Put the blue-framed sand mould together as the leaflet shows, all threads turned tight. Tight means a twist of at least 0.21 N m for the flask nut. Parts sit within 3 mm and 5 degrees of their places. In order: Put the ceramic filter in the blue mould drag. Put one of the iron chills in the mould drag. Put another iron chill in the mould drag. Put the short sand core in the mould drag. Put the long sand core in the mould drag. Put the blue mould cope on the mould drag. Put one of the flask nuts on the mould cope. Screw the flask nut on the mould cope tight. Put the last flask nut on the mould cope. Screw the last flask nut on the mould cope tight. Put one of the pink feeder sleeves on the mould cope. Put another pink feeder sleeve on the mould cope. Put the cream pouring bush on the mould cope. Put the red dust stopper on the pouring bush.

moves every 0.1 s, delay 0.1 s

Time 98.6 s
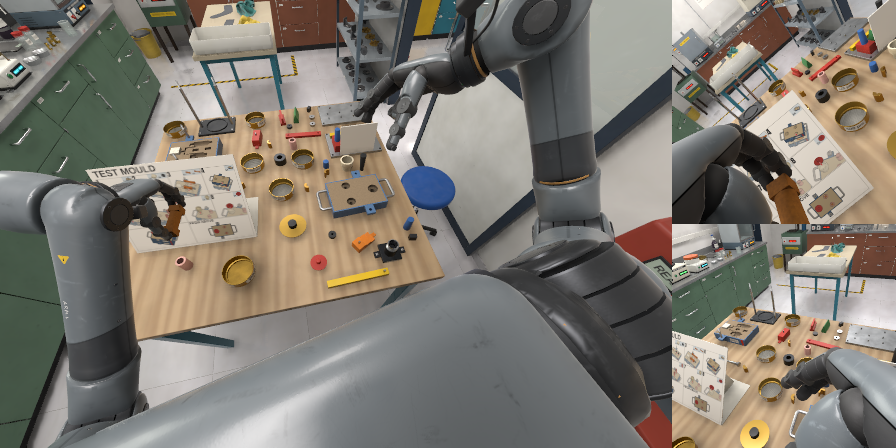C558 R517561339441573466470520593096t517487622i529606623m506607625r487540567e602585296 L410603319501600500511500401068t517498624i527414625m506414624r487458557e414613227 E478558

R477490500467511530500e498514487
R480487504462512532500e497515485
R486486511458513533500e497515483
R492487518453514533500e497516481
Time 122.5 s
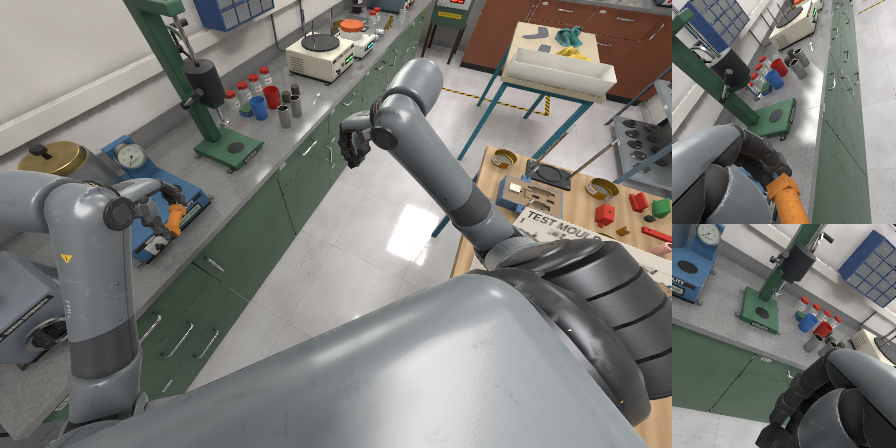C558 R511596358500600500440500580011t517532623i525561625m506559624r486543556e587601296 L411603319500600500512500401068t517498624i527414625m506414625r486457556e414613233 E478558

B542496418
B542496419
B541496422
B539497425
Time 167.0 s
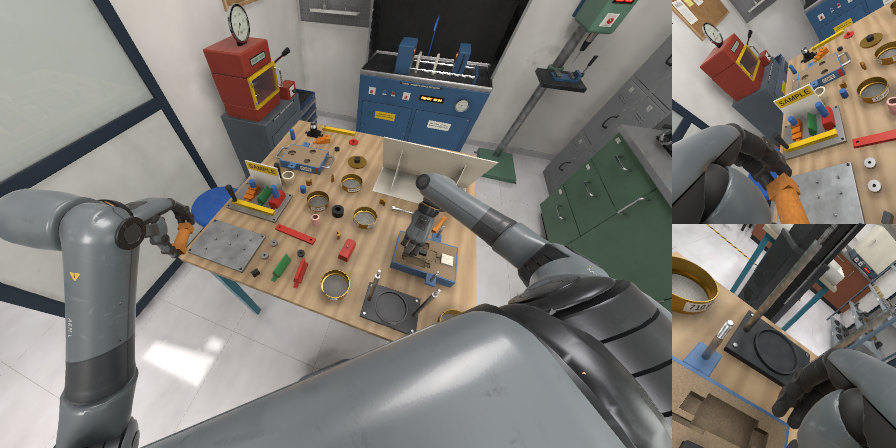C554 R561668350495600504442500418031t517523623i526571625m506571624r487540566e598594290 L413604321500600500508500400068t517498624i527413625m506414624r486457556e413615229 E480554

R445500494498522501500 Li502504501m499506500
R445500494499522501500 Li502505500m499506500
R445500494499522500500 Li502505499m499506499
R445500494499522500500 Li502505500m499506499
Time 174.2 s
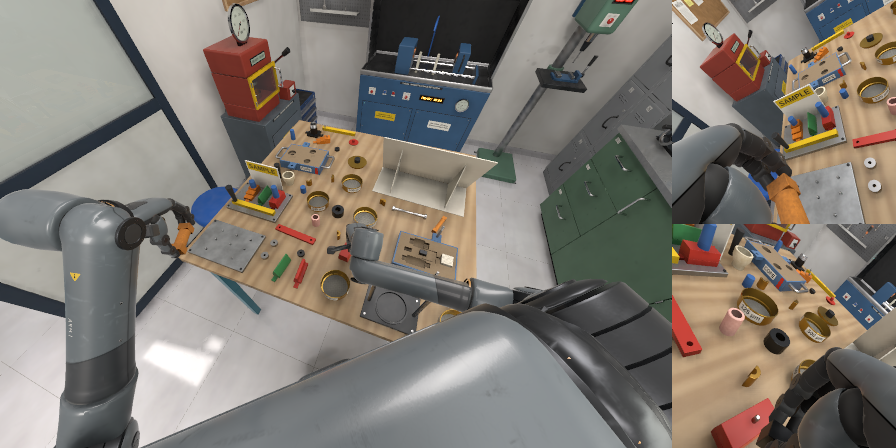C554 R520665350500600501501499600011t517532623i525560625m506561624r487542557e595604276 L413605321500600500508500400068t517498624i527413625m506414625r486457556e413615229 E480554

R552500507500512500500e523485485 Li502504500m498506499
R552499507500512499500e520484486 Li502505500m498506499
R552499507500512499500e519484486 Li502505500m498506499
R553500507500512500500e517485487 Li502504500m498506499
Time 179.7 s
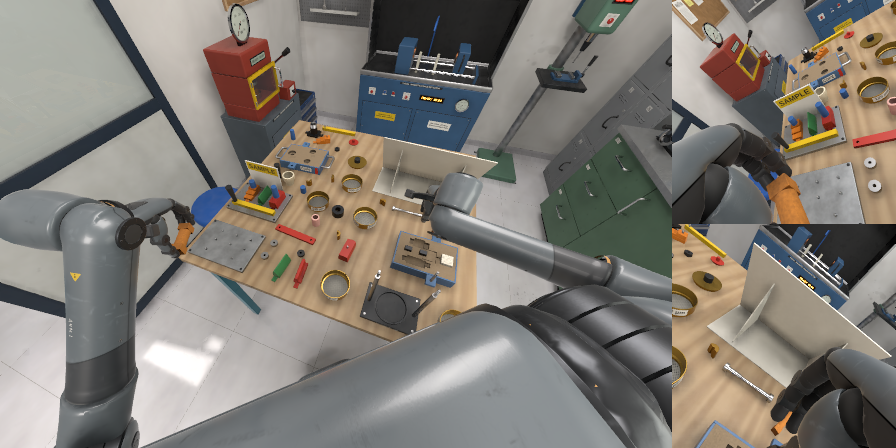C554 R568624357499600500536500593021t517528624i525566625m506566624r487540566e620572265 L413605321500600500508500400068t517498624i527413625m506414625r486457556e413615229 E480554

R480451500500490499500 Li502505500m498506499
R467459500500483500500e500486518 Li502505500m498506499
R456471501500477500500t500498500i500502500m500502500e499484523 Li502504500m498506499
R449483501500473500500e496484528 Li502504500m498506499
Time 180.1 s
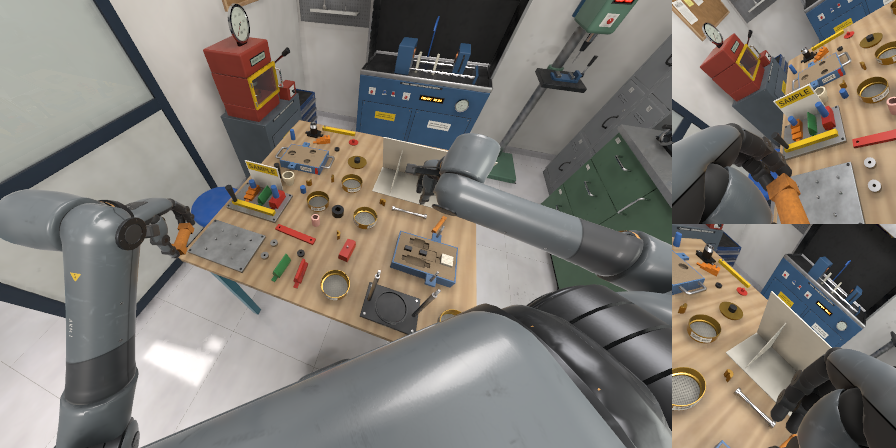C553 R557607357500600500518500598022t517527624i525566625m506566624r487540566e620568269 L413604321500600500508500400068t517498624i527414625m506414625r486457556e413615229 E480554

R445493500500471500500 Li502504500m498506499
R444498500500471501500 Li502505500m498506499
R444500500500471501500 Li502505500m498506499
R445500501500472501500 Li502504500m498506499
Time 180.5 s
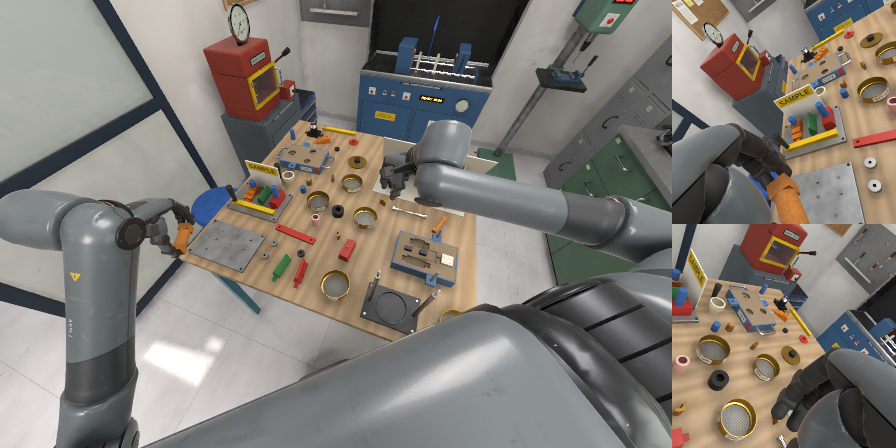C554 R530604357501600500470500595025t516526624i525568625m506568624r487540566e616561286 L413604321500600500508500400068t517498624i527414625m506414624r486457556e413615229 E480554

R453500501500476501500 Li502504500m498506500
R463500500500481501500 Li502504500m498506500
R476501500500487501500 Li502505500m498506499
Li502505500m498506499
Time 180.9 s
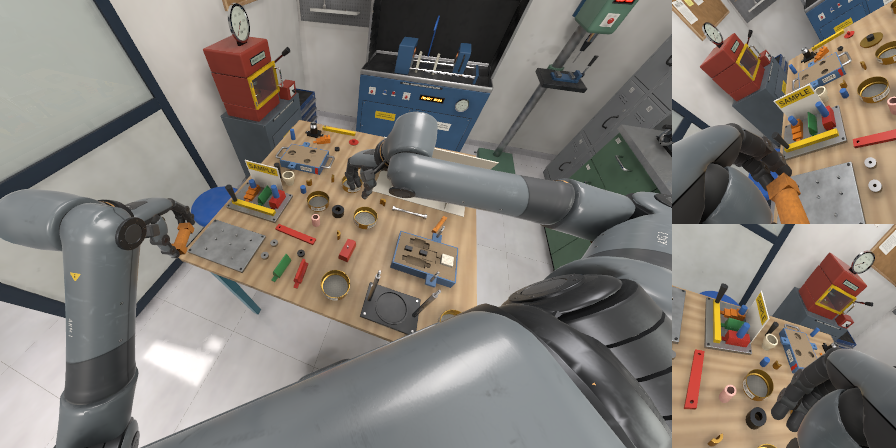C554 R515604357501600500445501584025t516526624i525568625m506568624r487540566e611565295 L414605321500600500508500400068t517498624i527413625m506413625r486457556e414615229 E480554

Li502505500m498506499
Li502504500m498506499
R500500500 Li502504500m498506499
Li502504500m498506499 B500500498
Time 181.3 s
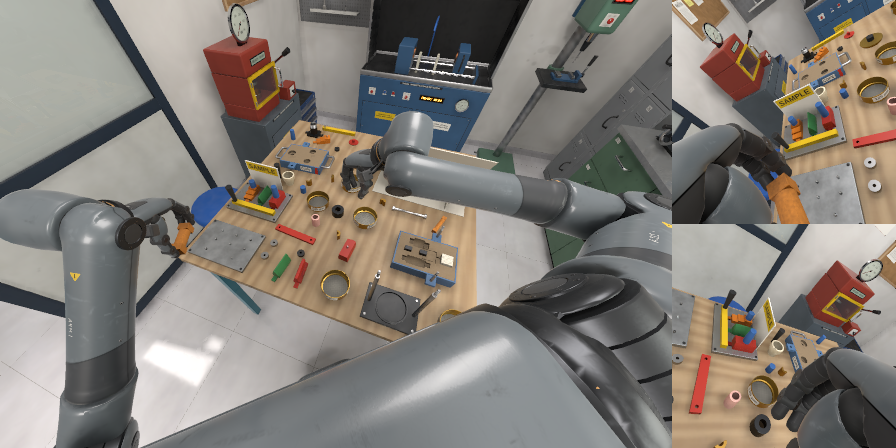C553 R514604357500600500443500582025t516526624i525568625m506568624r487540566e609566297 L413604321500600500508500400068t517498624i527413625m506414624r486457556e413615229 E480554

Li502505501m498506500 B500500493
Li502505501m498506500 B500500485
Li502505500m498506499 B500500477
L502499500i502505500m498506500 B500500469
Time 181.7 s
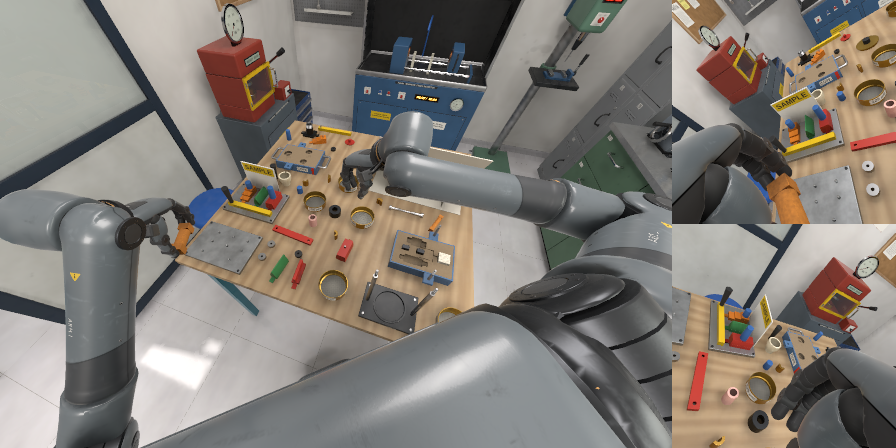C554 R514604357500600500443500582025t516526624i525568625m506568624r487540566e610566297 L414605321500600500508500400068t517498624i527413625m506414625r486457556e414615229 E480554

R502500500 Li502504500m498506500 B500500462
R502500500 Li502504500m498506500 B500500455
Li502505500m498507499 B500500449
L501500500i502505500m498507499 B500500443
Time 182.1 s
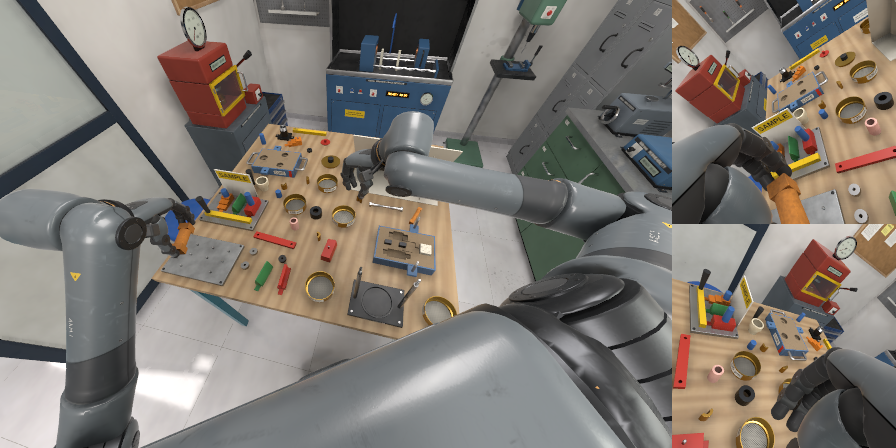C554 R514604357500600500443500582025t516526624i525568625m506568624r487540566e610566297 L414604321500600500508500400068t517498624i527413625m506414625r486457556e414615229 E480554

Li502505500m498506499 B500500438
Li502504500m498506499 B500500433
L501499500i502504500m498506499 B500500429
R501500499 Li502504500m498506499 B500500425
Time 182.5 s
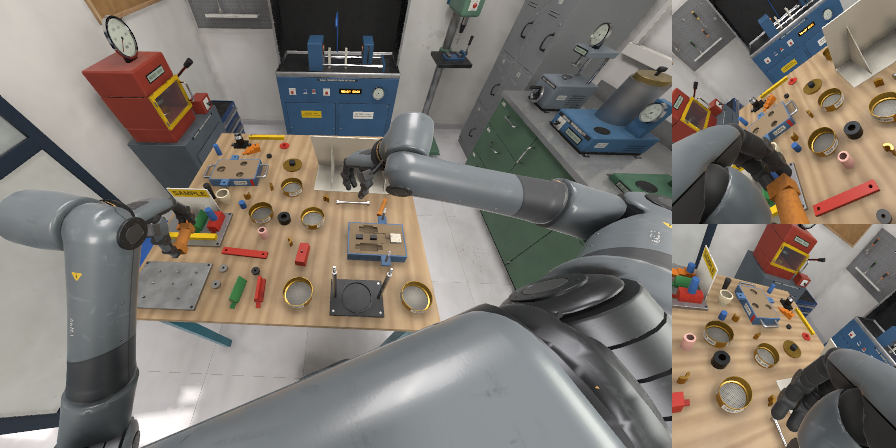C554 R514604357500600500443500582025t516526624i525568625m506568624r487540566e608566299 L414605321500600500508500400068t517498624i527413625m506414625r486457556e413615227 E480554

Li502505500m498506499 B500500421
R501499499 Li502505500m498506499 B500500418
Li502504500m498506499 B500500416
Li502504500m498506499 B500500416
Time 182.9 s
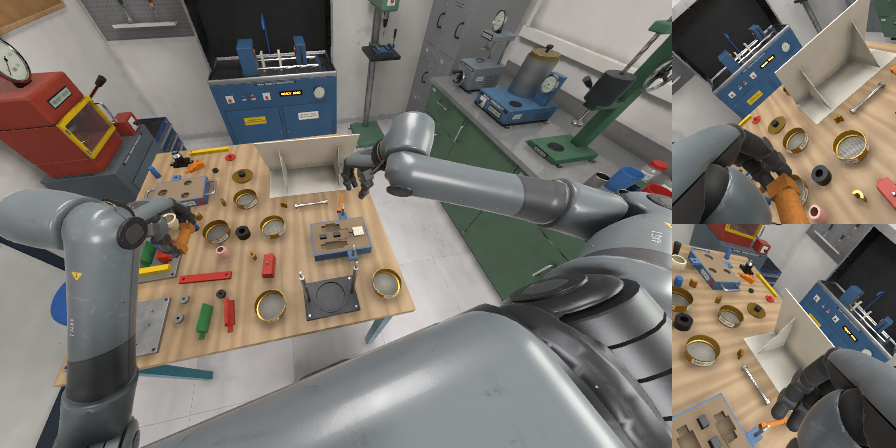C554 R514604357500600500443500582025t516526624i525568625m506568624r487540566e610566296 L414604321500600500508500400068t517498624i527413625m506414625r486457556e414615229 E480554

Li502504500m498506499 B500500415
R500500500 L500500500i502505500m498506499 B500500416
Li502505500m498506499 B500500417
Li502504500m498506499 B500500419
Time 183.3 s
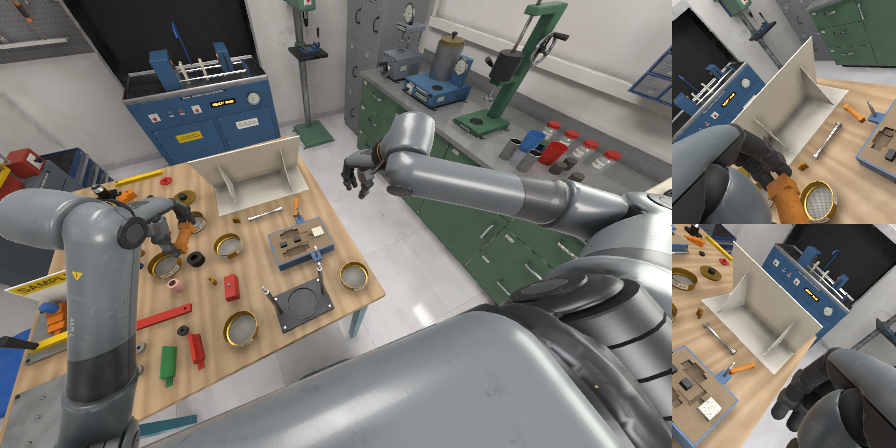C554 R514604357500600500443500582025t516526624i525568625m506568624r487540566e610566296 L414605321500600500508500400068t517498624i527413625m506414625r486457556e413615229 E480554

Li502504500m498506499 B500500421
Li502504500m498506499 B500500424
Li502505500m498506499 B500500428
Li502505500m498506499 B500500433
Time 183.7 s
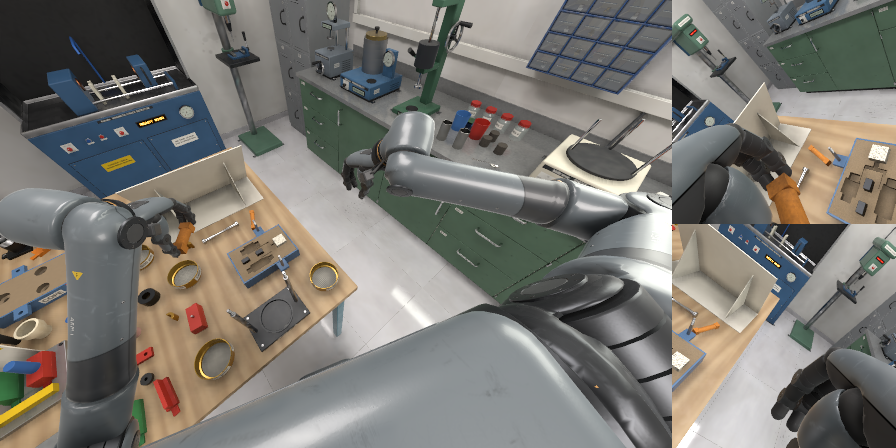C554 R514604357500600500443500582025t516526624i525568625m506568624r487540566e610566296 L414605321500600500508500400068t517498624i527413625m506414624r486457556e413615229 E480554

Li502504501m498506500 B500500439
Li502504501m498506500 B500500445
L499499499i502505500m498506500 B500500451
R499500500 Li502505499m498507499 B500500457
